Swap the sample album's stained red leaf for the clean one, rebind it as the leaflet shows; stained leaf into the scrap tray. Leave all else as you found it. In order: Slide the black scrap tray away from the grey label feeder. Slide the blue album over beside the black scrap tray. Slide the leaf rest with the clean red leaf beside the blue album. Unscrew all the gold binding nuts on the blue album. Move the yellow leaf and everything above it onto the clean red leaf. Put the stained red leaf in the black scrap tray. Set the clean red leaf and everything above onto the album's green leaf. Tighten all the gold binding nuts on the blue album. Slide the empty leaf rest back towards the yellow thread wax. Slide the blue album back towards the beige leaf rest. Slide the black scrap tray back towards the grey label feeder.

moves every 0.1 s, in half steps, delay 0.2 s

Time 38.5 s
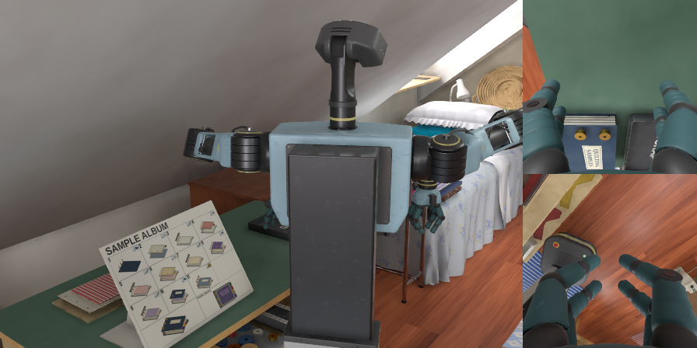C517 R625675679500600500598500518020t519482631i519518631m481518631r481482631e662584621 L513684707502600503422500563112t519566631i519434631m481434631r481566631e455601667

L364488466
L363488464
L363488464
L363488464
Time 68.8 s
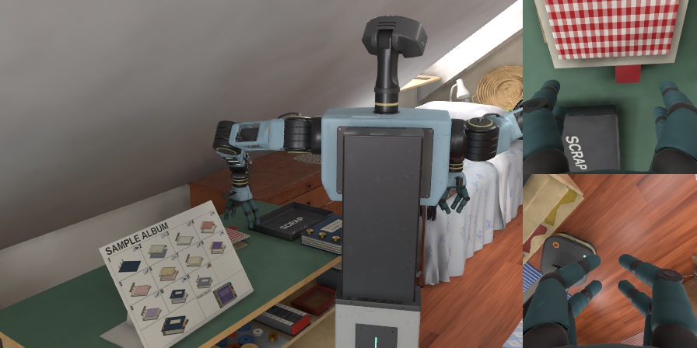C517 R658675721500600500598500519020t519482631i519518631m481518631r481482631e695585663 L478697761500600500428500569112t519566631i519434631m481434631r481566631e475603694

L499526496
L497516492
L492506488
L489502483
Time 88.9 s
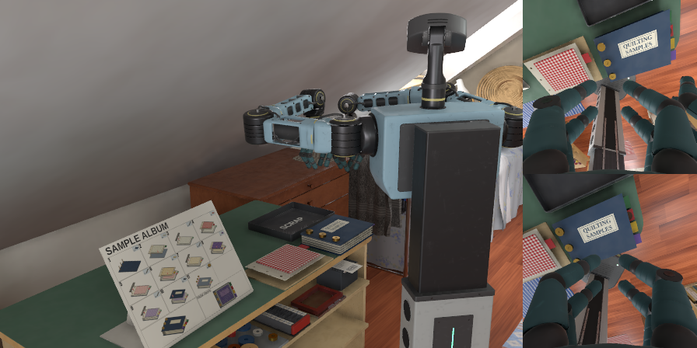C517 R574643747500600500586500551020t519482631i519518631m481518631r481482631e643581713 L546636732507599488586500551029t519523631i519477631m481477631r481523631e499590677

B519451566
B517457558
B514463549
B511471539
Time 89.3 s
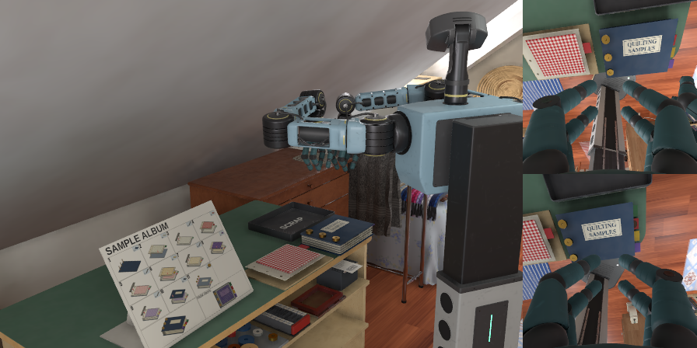C517 R571643748500600500572500570020t519482631i519518631m481518631r481482631e645581730 L547636727510599490571500570029t519523631i519477631m481477631r481523631e512590662

B507480527
B504489514
hold
hold
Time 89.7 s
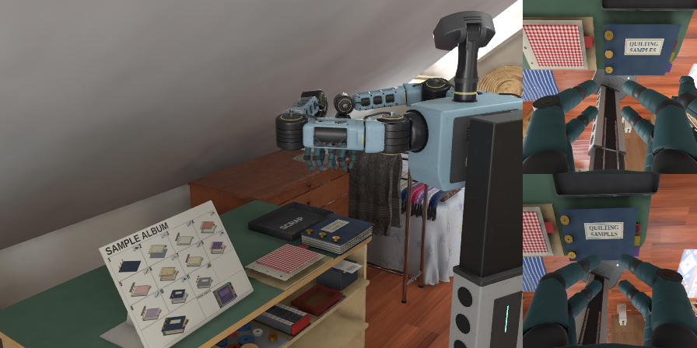C517 R569643748500600500564500577020t519482631i519518631m481518631r481482631e645581739 L548636725510599491563500577029t519523631i519477631m481477631r481523631e521590656

hold
hold
hold
hold
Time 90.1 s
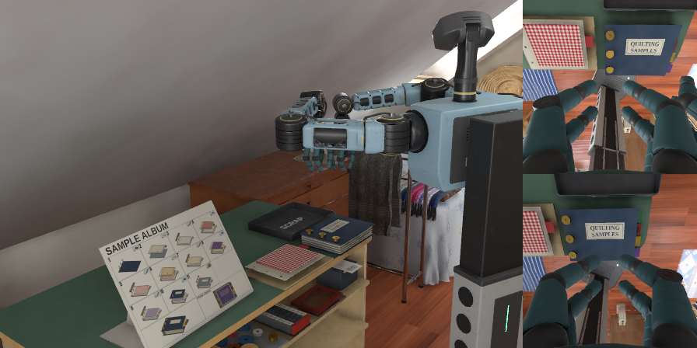C517 R569643747500600500564500577020t519482631i519518631m481518631r481482631e645581740 L547636724511599491563500577029t519523631i519477631m481477631r481523631e522590656

hold
hold
hold
R504502498 L502502498
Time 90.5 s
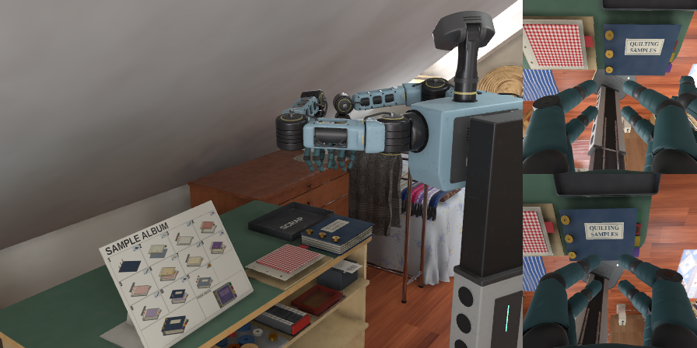C517 R569643748500600500564500577020t519482631i519518631m481518631r481482631e646581740 L548636725511599491563500577029t519523631i519477631m481477631r481523631e522590656

R504510500e498514498 L504510500e502512504
R504524500e498528498 L504524500e502526504
R504540498e496542498 L504540498e500538502
R504554498e496552498 L502554498e500548500
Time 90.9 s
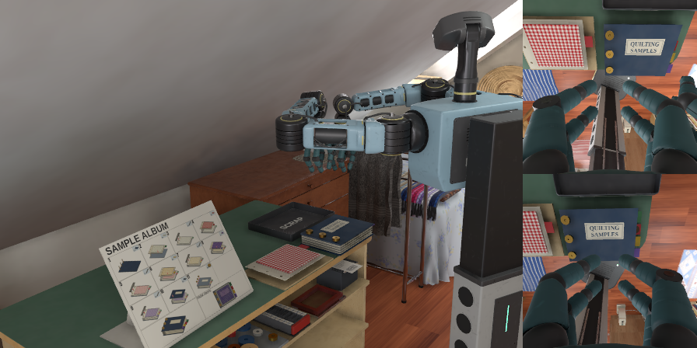C517 R569644748500600500564500577020t519482631i519518631m481518631r481482631e646581740 L548637725511599491563500577029t519523631i519477631m481477631r481523631e522590656

R504558498e496556498 L502558498e500554502
R504554498e496556498 L502554498e500554502
R504550498e498556498 L504550500e500554502
R504550498e498556498 L504550498e500554502
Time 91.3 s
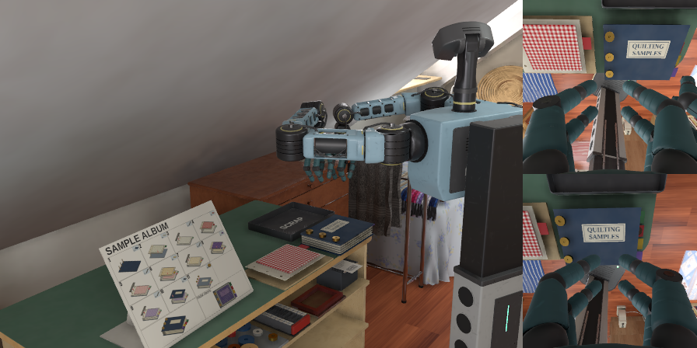C517 R569653748500600500564500577020t519482631i519518631m481518631r481482631e645589740 L547646724511599491563500577029t519523631i519477631m481477631r481523631e522597656

R504552498e496556498 L504550498e500554502
R504550498e496554498 L502548498e500552502
R502550498e496554496 L502550498e500552504
R502552498e496556496 L502552500e500554504
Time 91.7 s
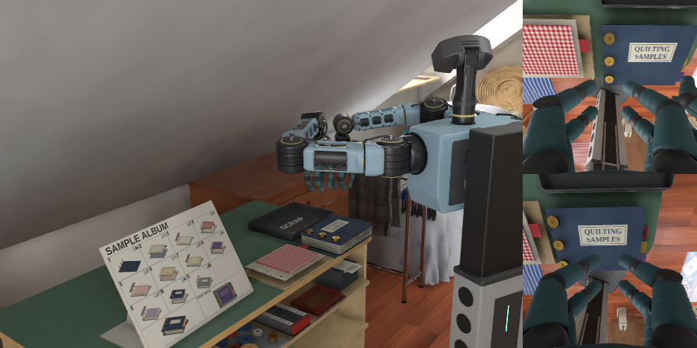C517 R569662748500600500564500577020t519482631i519518631m481518631r481482631e646597740 L548655724511599491563500577029t519523631i519477631m481477631r481523631e522606656

R504552498e496558498 L502552500e500554504
R504554498e498560498 L502554500e500556502
R504554500e498560498 L504556498e500558502
R504554498e498560498 L504554498e500558502
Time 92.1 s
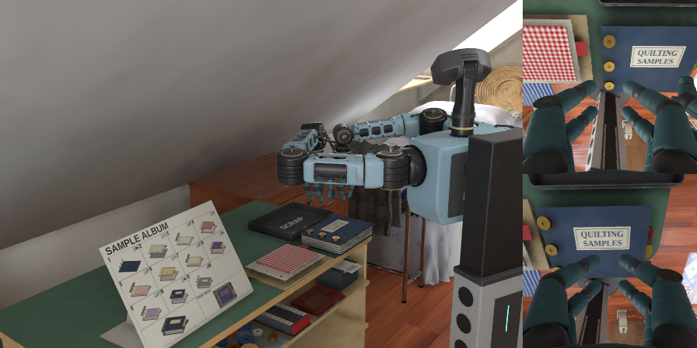C517 R569670748500600500564500577020t519482631i519518631m481518631r481482631e645606740 L548662725511599491563500577029t519523631i519477631m481477631r481523631e522615656

R504548498e498558498 L504548498e500556502
R504536498e498548498 L502536498e502548504
R502520500
R502508498
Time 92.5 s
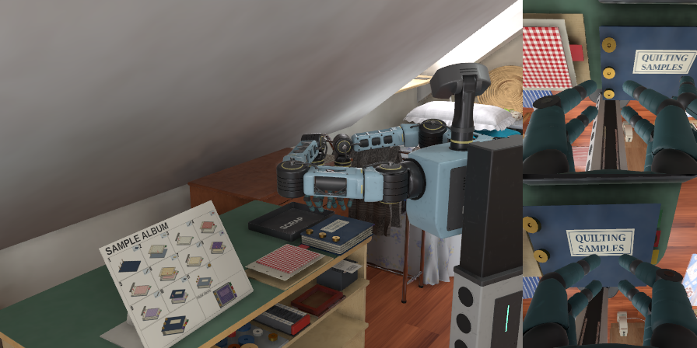C517 R569680748500600500564500577020t519482631i519518631m481518631r481482631e646616740 L548673725511599491563500577029t519523631i519477631m481477631r481523631e522625656

hold
R504502498
hold
hold
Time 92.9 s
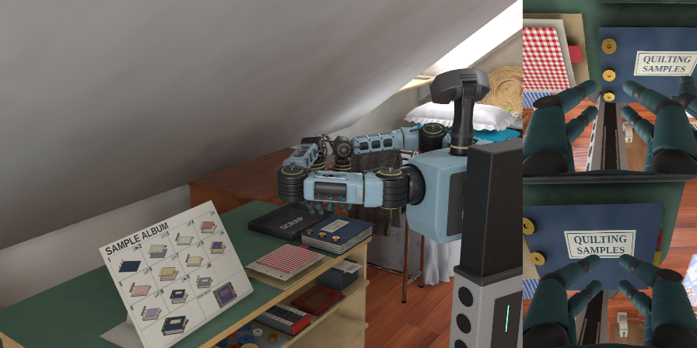C517 R569681748500600500564500577020t519482631i519518631m481518631r481482631e645619740 L548674724511599491563500577029t519523631i519477631m481477631r481523631e522628656

hold
R504504498 L495506508502500502500
R504510496 L484514517504500504500
R506518497 L469526533505500507500
R506526497 L453538548507500509500
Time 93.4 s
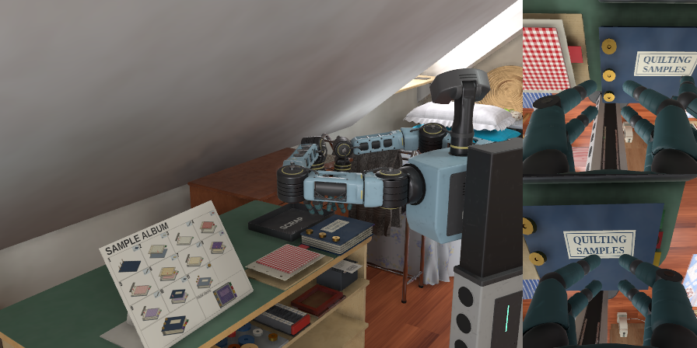C517 R569681748500600500564500577020t519482631i519518631m481518631r481482631e646619740 L548674725511599491563500577029t519523631i519477631m481477631r481523631e522628656

R506532497500498500500 L444544559509500511500
R507536495 L440548561511498513500
R507538495 L445548555511498513500
R506536497 L454546546509500511500
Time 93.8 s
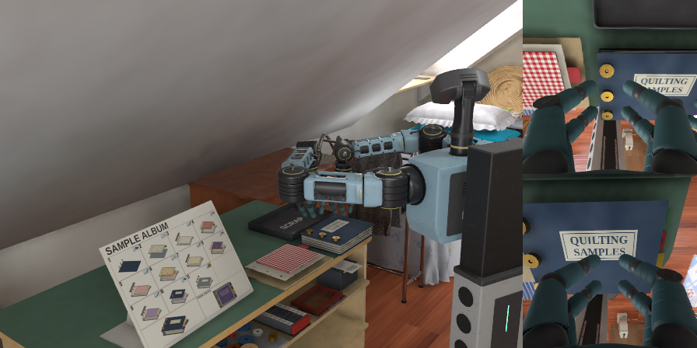C517 R570686748500600500564500577020t519482631i519518631m481518631r481482631e646621740 L540680732507600494563500577029t519523631i519477631m481477631r481523631e523630660

R504536498 L471542531507500509500
R502536500 L484538517
R502534500 L495536506
R500532500 L500532500
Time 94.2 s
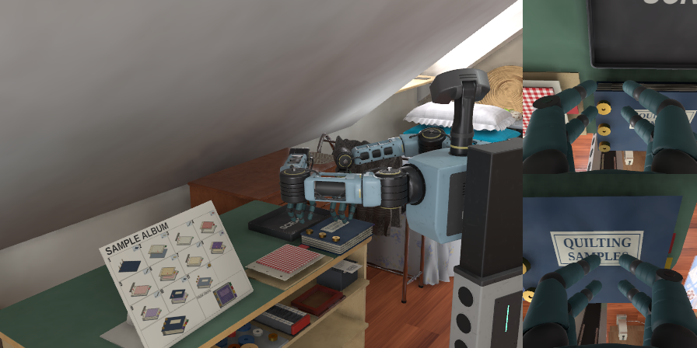C517 R570692747500600500563500578020t519482631i519518631m481518631r481482631e646624741 L532688740501600498563500578029t519523631i519477631m481477631r481523631e525633665

R500526500 L502526500
R502522502 L509518495
R502522502 L539512469
Rt500503500i500495499m500495499r500505499 L576506441
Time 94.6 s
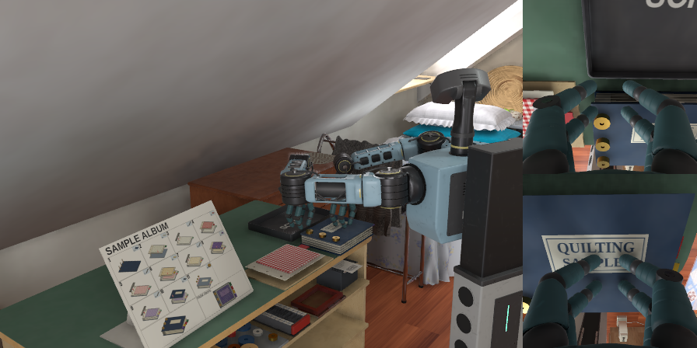C517 R570696747500600500563500577020t519482631i519518631m481519631r481482631e645627740 L531693741500600500563500578029t519523631i519477631m481477631r481523631e525635665

Rt500508498i500487496m500487496r500513496 L604502417
Rt500514495i500478491m500478491r500522491 L621500407m500505499
Rt500515494i500478490m500477490r500521490 L622500403e489496451
R505518507500500498500t500507498i500490496m500489496r500509496 L626500403i500504499e493496465
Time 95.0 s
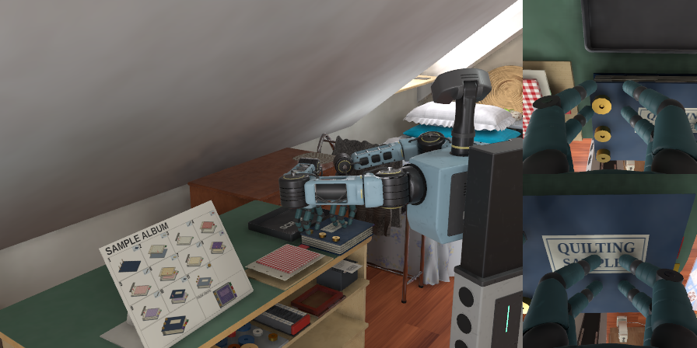C517 R570696747500600500563500578017t518483630i519516630m481517630r481485630e645627740 L541695733499600501563500578029t519523631i519477631m481474632r481523631e523635659

Rt500489505i500515506m500512505r500487505 L626498403
R506514505t500487506 L617498405
Rt501485506 L570500416
Rt501485505i500512504m500512504r500489504 L516500439
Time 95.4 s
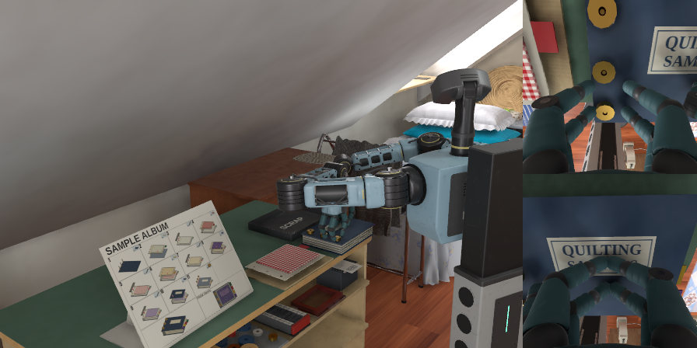C517 R569697747499600500563501578000t518491627i519505627m481506626r481494626e645628740 L561695717499600501563500578030t519523631i519476631m481475631r481523631e521635652

Rt501485505i500512504m500512504r500489504 L455500490
Rt501485505i500512503m500512504r500488504 L414500542
Rt500484505i500512503m500512504r500488504 L390500578
Rt500485504i500510502m500511503r500489503 L377500595
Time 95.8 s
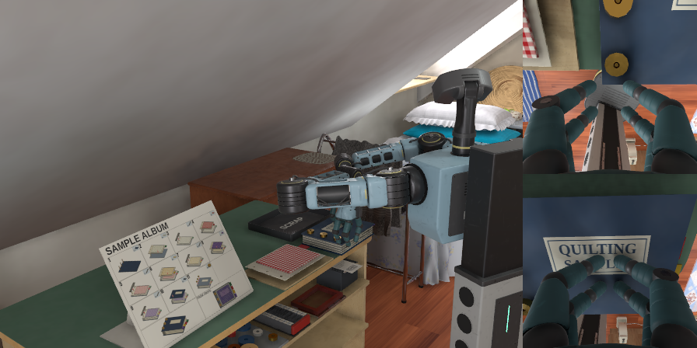C517 R570696748499600500563500578010t519486629i519513629m481513629r481488629e645627740 L567695706499600501563500578030t519523631i519477631m481477631r481523631e521635646

Ri500508502m500511503r500490503 L377500597e504496541
Rt500486503r500490503 L374500599e507494553
L375498597
Ri500505502 L385500594
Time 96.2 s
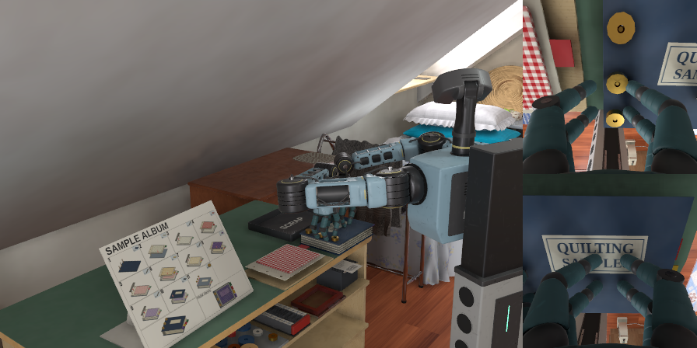C517 R570696748499600500563501577021t519483631i519520631m481517631r481483631e645627740 L549695720501600499563500578033t518526632i519477631m481477631r481525631e521635650

Ri500503501r500491502 L426500582
Rt499489502i500502501 L482500561
L545500510
Rt499490502i500501501 L586498460
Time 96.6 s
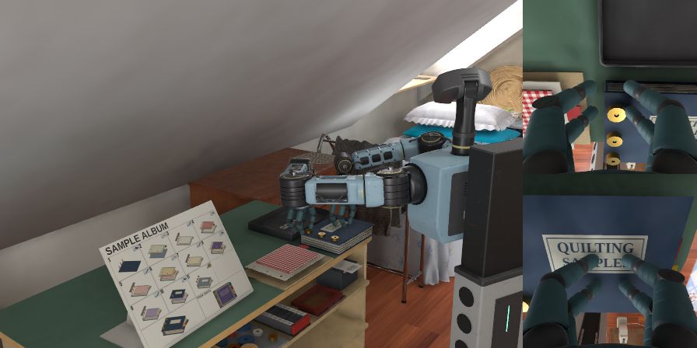C517 R570696748499600500563500578026t519480632i519522632m481519631r481482631e645627740 L532695734501600499563500578031t518524631i519477631m481477631r481528632e523635660

Ri500500501m500507502r500492502 L608500422
Rt500492502i500499501 L619500407
Rm500506502r500493502 L622500403
Rt500493502i500498501 L626500403
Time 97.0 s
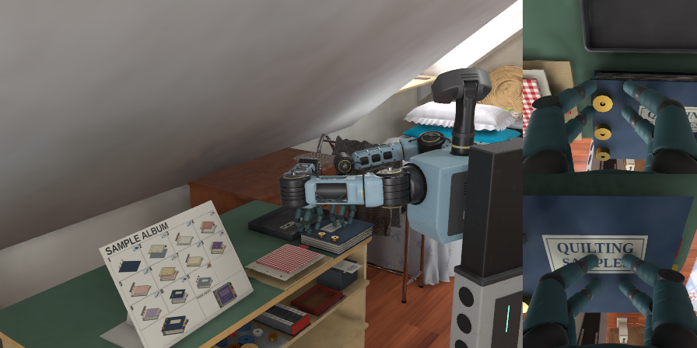C517 R570696748499600501563500577026t518479632i519521632m481520631r481481631e645627740 L541695733499600500563500578030t519523631i519477631m481475631r481523631e523635659

Ri500497500m500505502 L624500403e496498478
Rt500494502i500497500 L617502404i500506499
Rt500495501i500496499m500504501r500494501 L572502418
Rt501496501 L518502439
